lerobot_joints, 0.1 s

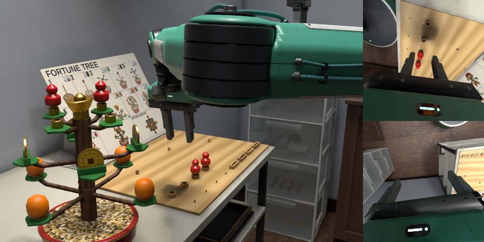R joints 155 74 -127 118 -64 106 -138, 410 -407 342, 0 0 -100, 0 100 0, 110. L joints 98 51 -98 108 -79 78 143, 557 213 145, -1 -20 -98, 100 -3 -1, 39. Torso joints 576. Base. Camera 184 998 431, 41 -87 -28, -91 -42 -1
{"right_j1.pos": 155.1, "right_j2.pos": 74.4, "right_j3.pos": -127.1, "right_j4.pos": 118.4, "right_j5.pos": -63.9, "right_j6.pos": 105.8, "right_j7.pos": -137.9, "right_grip.pos": 100, "left_j1.pos": 97.6, "left_j2.pos": 51.5, "left_j3.pos": -97.7, "left_j4.pos": 107.8, "left_j5.pos": -78.9, "left_j6.pos": 77.5, "left_j7.pos": 143.4, "left_grip.pos": 36, "t1.pos": 576.4, "forward.pos": 0.0, "left.pos": 0.0, "turn_left.pos": 0.0}

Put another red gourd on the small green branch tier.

{"right_j1.pos": 155.1, "right_j2.pos": 74.5, "right_j3.pos": -127.1, "right_j4.pos": 118.4, "right_j5.pos": -63.9, "right_j6.pos": 105.8, "right_j7.pos": -137.9, "right_grip.pos": 100, "left_j1.pos": 94.8, "left_j2.pos": 47.4, "left_j3.pos": -98.6, "left_j4.pos": 108.0, "left_j5.pos": -81.7, "left_j6.pos": 74.5, "left_j7.pos": 146.5, "left_grip.pos": 36, "t1.pos": 576.4, "forward.pos": 0.0, "left.pos": 0.0, "turn_left.pos": 0.0}
